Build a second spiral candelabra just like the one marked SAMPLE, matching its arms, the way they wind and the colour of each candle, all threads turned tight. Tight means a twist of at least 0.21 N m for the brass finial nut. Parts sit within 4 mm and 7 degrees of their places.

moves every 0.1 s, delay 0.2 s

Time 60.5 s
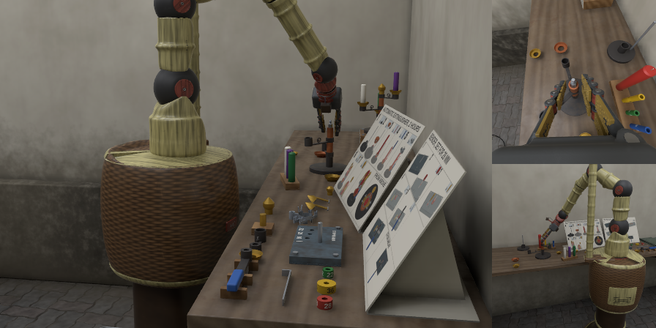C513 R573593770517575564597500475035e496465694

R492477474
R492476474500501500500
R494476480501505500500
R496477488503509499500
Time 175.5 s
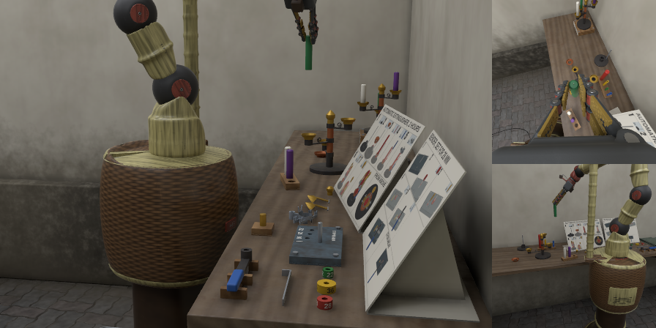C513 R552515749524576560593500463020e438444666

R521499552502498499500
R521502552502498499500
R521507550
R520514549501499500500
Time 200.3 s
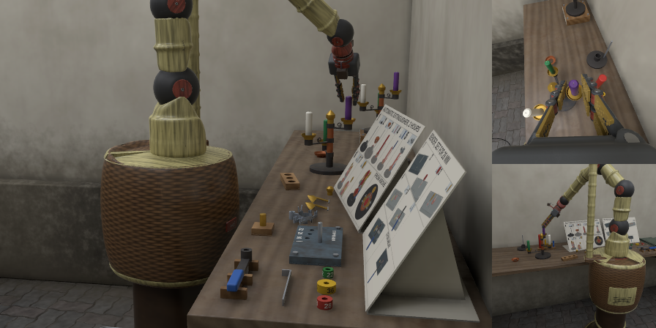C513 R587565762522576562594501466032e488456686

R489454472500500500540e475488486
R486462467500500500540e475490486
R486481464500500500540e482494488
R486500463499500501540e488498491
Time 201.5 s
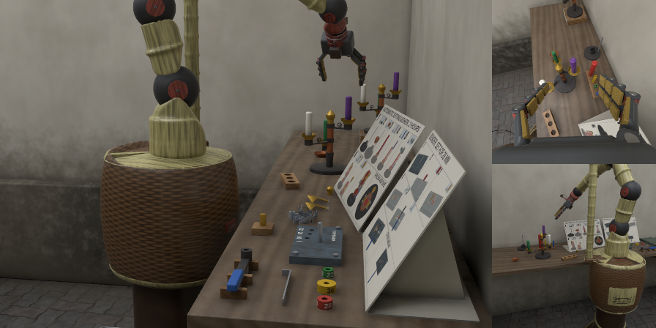C513 R577548736522575562594501465112e470449675

hold
hold
hold
hold
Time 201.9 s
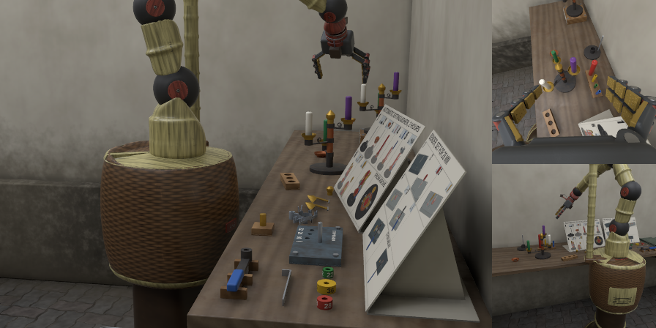C513 R577548736522576561594501465132e470449675

hold
hold
hold
hold
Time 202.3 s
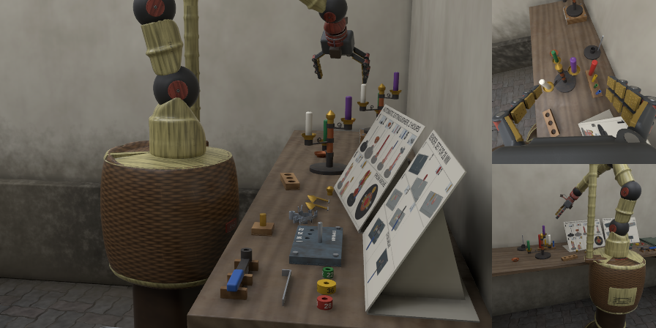C513 R577548736522576561594501465132e470449675

hold
hold
hold
hold
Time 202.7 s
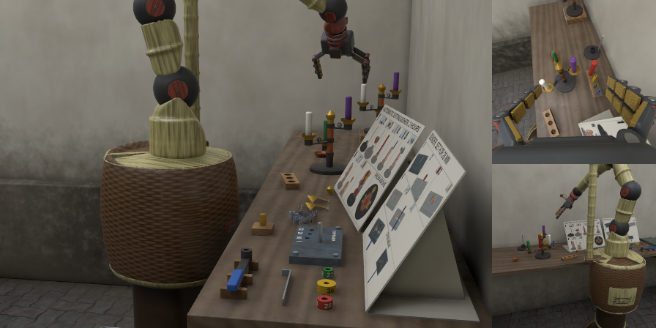C513 R577548736522576561594501465132e470449675

done
